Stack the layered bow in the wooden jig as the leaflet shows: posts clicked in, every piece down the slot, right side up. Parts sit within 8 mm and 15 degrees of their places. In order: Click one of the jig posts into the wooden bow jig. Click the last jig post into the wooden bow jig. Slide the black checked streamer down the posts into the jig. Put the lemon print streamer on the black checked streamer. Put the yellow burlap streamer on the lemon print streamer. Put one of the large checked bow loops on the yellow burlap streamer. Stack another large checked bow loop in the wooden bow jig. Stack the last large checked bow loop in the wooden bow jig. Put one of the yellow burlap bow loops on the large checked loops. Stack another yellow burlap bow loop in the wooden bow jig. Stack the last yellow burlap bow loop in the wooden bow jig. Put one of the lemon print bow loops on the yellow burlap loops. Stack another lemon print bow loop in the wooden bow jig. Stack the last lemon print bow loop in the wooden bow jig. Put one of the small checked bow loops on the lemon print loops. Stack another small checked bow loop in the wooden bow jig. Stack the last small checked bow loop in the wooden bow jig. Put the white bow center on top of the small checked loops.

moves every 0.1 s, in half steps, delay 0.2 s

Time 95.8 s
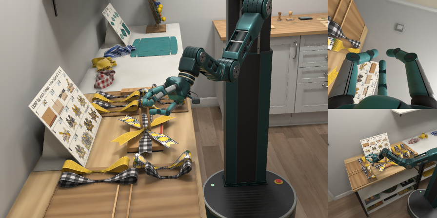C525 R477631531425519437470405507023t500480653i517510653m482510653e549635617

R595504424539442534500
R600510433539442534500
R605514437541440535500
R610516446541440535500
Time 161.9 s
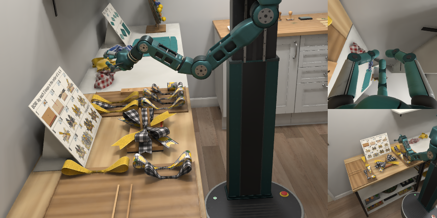C525 R420638687425514565520411542018t500482653i515509652m485509653e526642651

R520550515437544516500
R519552507437544514500
R520554501437544512500
R519554493436544510500
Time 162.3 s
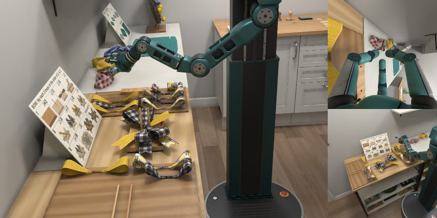C525 R424649693445539574548442566018t500482653i515509652m485509653e525640653

R517552484436544510500
R516548478436544510500
R513544470436544508500
R510540465434544506500
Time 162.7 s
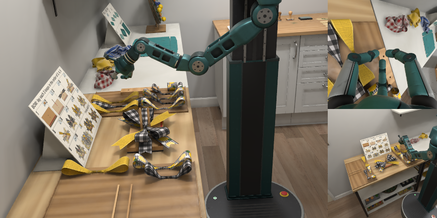C525 R429661691464568564573478565018t500482653i515509652m485509653e524639655

R507534459434544506500
R505528456436542506500
R501520456439540505500
R498514459445536502500
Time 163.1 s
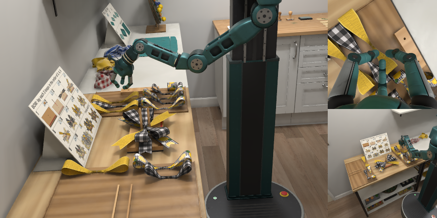C525 R431671683476591534591508540018t500482653i515509652m485509653e523637658

R497508469459526502500
R499504482476516500500
R499500492490508500500
R500498498
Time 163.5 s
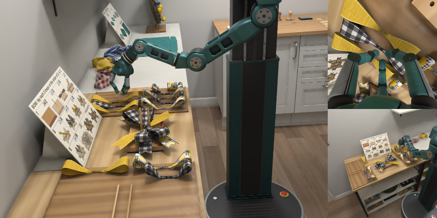C525 R431674674479598503597520510018t500482653i515509652m485509653e523636659

hold
hold
R502514500
R502528498
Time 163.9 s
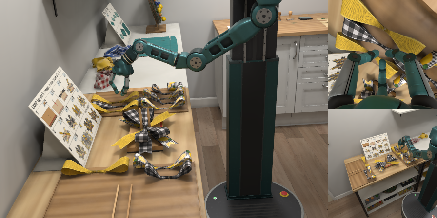C525 R431674673479598499598521506018t500482653i515509652m485509653e523636660

R503548496
R503560496
R502554498
R500538498t500503500i498499501m504498500
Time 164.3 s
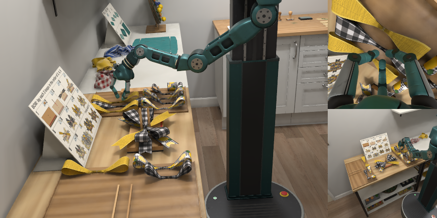C525 R431682673479598499598521506018t500482653i515509652m485509653e524637659

R500522500t500506500i496498501m505497500
R502514500i496498500m506497499
Rt500506499i495497499m506497499
Rt500506499i494497499m506497499
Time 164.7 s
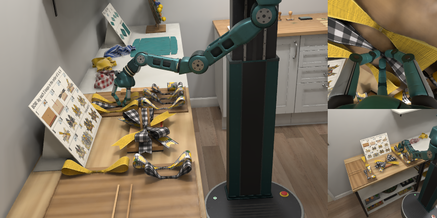C525 R431689672479598499598521506012t500486653i513508653m488507653e525639659

Rt500505500
Rt500504500i499499499m507496499
Rt500501500i497498498m504498498
Rt500504497i490494494m511494494
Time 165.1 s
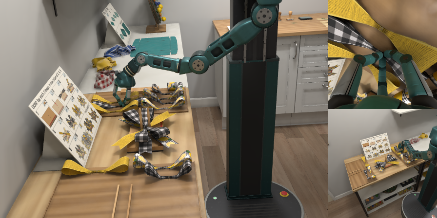C525 R431689672479598499598521506005t500493652i511507654m489506654e525639659

Rt500510493i480489488m519489487
Rt500517489i472484480m527484479
Rt500515490i471483478m529483477
R500498500
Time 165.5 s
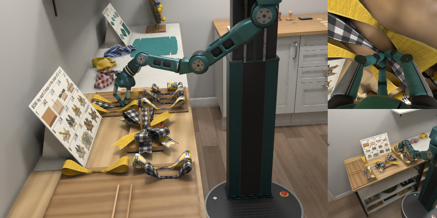C525 R431689672479598499598521506001t500498649i512507653m490506654e525639659

R500490500
R498476500
R500464500
R500456500
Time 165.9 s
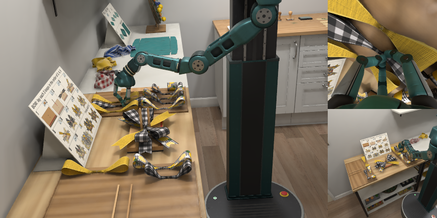C525 R431688672479598499598521506002t500502647i512507653m490506654e525639659

R502454500
R500452500
R500454500
R499454492498498500500
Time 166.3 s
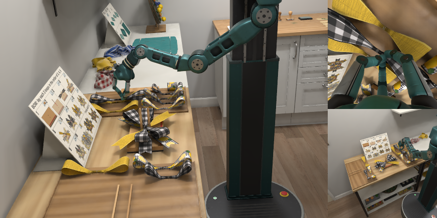C525 R431678672479598499598521506002t500502646i512507653m490506654e524638659

R501456484498496500500
R503460470498492500500
R507466457498488498500
R509472443498486498500
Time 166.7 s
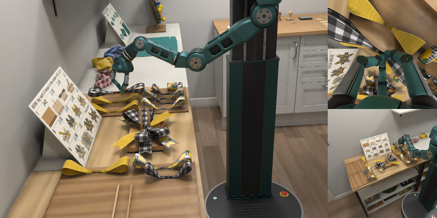C525 R431669670479598498597521508002t500502646i512507653m490506654e522636659

R511476433498482500500
R516482424498478500500
R521486416498476500500
R526486413498474500500
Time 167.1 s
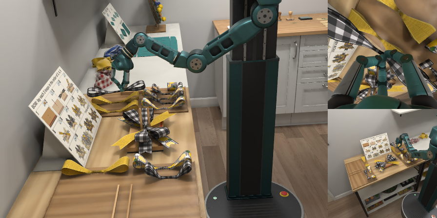C525 R433663657480598494596521519002t500502646i512507653m490506654e522636655

R528486413498474500500
R531486416498474500500
R535486416500474500500
R539486419500472500500
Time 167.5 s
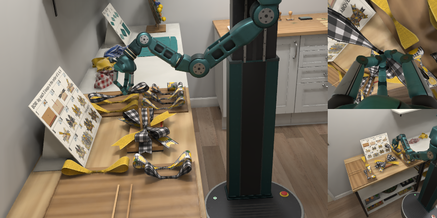C525 R439660639481598490591521536002t500502646i512507653m490506654e523639648

R543488422500472500500
R546488424500472500500
R550488429500472500500
R551488431500472500500
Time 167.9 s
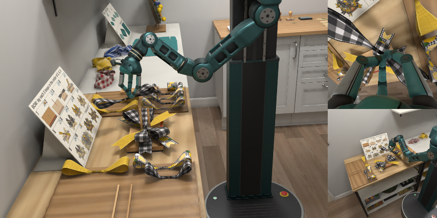C525 R448657622483598487581522554002t500502646i512507653m490506654e526642642

R553488433502472500500t500508494
R552490439502472500500
R549492447502474500500
R536494463500480500500
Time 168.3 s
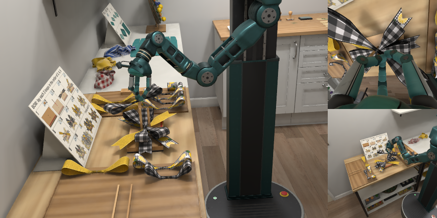C525 R459655607485598485568521570002t500502646i512507653m490506654e529645636

R524496477500488500500
R511498492
hold
hold
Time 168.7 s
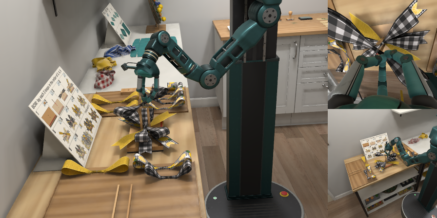C525 R466654600486598484559521578002t500502646i512507653m490506654e531647632

hold
R500504500498500500500
R500508498496500501500
R500514498495500503500
R500520500
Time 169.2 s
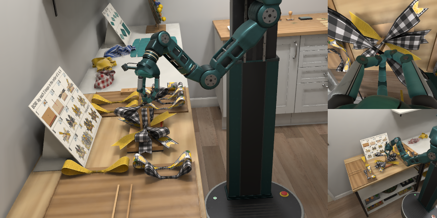C525 R466654600486598483559522578002t500502646i512507653m490506654e531647632

R502532500
R500542500
R500548500
R500552500
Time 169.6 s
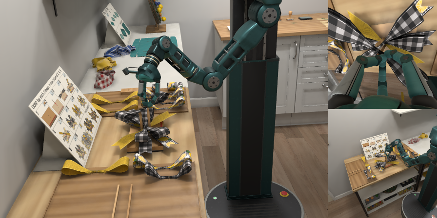C525 R466660600485597481559524577002t500502646i512507653m490506654e534650633

R500550500
R500546500
R502538500
R502528500
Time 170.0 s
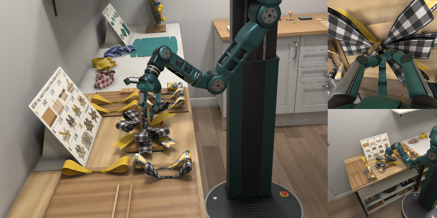C525 R466670600485597481559524577002t500502646i512507653m490506654e539654634

R500520500
R500512500
R500506500
R500504500498502500500
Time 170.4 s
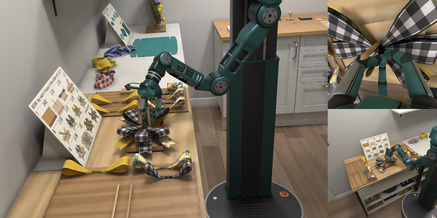C525 R466676600485597481559524577002t500502646i512507653m490506654e542656634

hold
hold
Ri471483479
Rt500502498i478487485m522487484
Rt500490503i491495494m508495493
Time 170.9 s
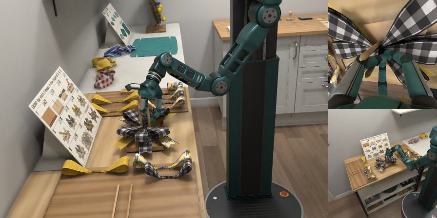C525 R466676600484597480559525577002t500503646i512507653m490506654e542657635

Rt500482506i501501499m498501498
Rt500481506i503502499m496502498
R496500497t500483505m496502499
Rt500489503
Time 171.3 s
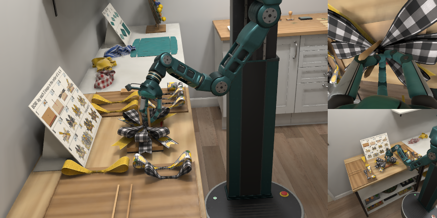C525 R466676600485597480559525577003t500496648i512507653m489506653e543657635

hold
hold
Rt500501500
Rm501500501
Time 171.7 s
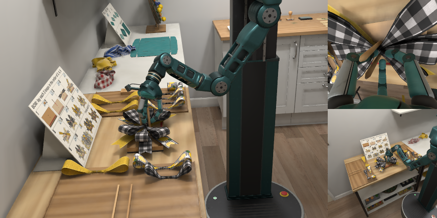C525 R466676599485597480559525577020t500479654i514508652m485508652e542657635

Rt500503499
Rt500503499
Rt500504499
Rt500504499
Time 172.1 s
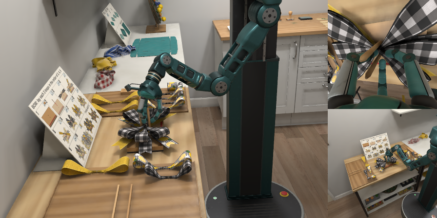C525 R466676599485597480559525577019t500479654i515508652m485508653e542657635

hold
R500498502t500502500
R501488504t500502500
R505472507500500500500
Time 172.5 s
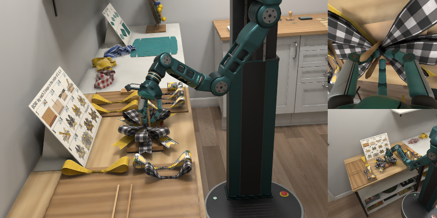C525 R466676599485597480559525577016t500483653i515508652m486508653e542657635

R508448513
R511428518
R509422522t500499500
R502430525500504500500
